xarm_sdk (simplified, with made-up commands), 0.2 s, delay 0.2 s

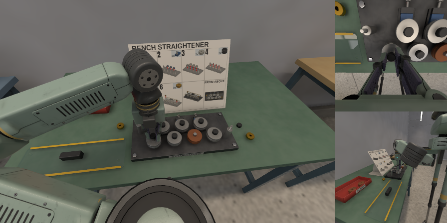R 493 10 92, 0 -1 -100, 0 -100 1, 19. Base. Head -7 49. Camera 234 -9 497, 66 -8 -75, -12 -99 0
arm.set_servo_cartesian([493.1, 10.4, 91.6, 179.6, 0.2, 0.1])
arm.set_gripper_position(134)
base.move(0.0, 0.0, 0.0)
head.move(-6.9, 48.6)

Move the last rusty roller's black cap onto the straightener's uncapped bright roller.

arm.set_servo_cartesian([493.1, 10.1, 89.1, 179.8, 0.1, 0.0])
arm.set_gripper_position(66)
base.move(0.2, 0.1, 0.0)
